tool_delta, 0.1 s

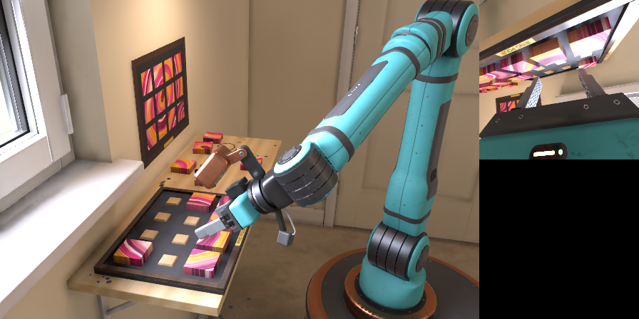R -50 459 700, -71 62 32, -41 0 -91, 72. Camera 1372, 0 42 91, 100 0 0

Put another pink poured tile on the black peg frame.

R488433507521499517500
